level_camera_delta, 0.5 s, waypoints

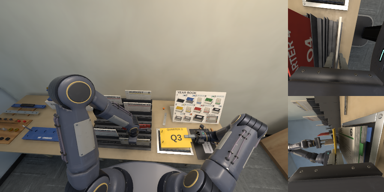R 313 726 298, -99 15 6, 15 99 -1, 3. L -65 683 258, -1 100 0, -6 0 -100, 18. Base. Camera 1594, 0 70 71, 100 0 0

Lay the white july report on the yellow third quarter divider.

R500509500500500500532 L500500500500500500482 B500500500
